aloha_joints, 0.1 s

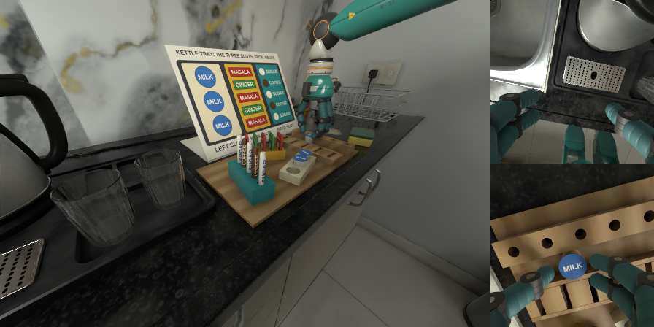R joints 68 89 -71 86 -81 76 22, 434 -502 53, -5 0 -100, -98 18 5, 37, tips 0 -28 145, 12 26 147, -12 26 147. L joints 133 73 -114 114 -63 72 -23, 410 208 219, 1 -1 -100, 19 -98 1, 70, tips 0 44 146, 12 -42 147, -12 -42 147. Torso joints 476. Base. Head -38 30. Camera 179 -56 213, 68 -53 -50, -62 -79 0
[2.319, 1.265, -1.983, 1.996, -1.093, 1.253, -0.404, 0.55, 0.000, 0.044, 0.146, 0.012, -0.042, 0.147, -0.012, -0.042, 0.147, 1.178, 1.558, -1.242, 1.506, -1.414, 1.328, 0.387, 0.29, 0.000, -0.028, 0.145, 0.012, 0.026, 0.147, -0.012, 0.026, 0.147, 0.476, 0.000, 0.000, 0.000, -0.663, 0.524]

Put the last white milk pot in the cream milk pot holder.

[2.319, 1.266, -1.983, 1.996, -1.093, 1.253, -0.404, 0.56, 0.000, 0.045, 0.146, 0.012, -0.043, 0.147, -0.012, -0.043, 0.147, 1.162, 1.547, -1.246, 1.502, -1.421, 1.304, 0.387, 0.17, 0.000, -0.020, 0.145, 0.012, 0.019, 0.147, -0.012, 0.020, 0.147, 0.476, 0.000, 0.000, 0.000, -0.662, 0.523]
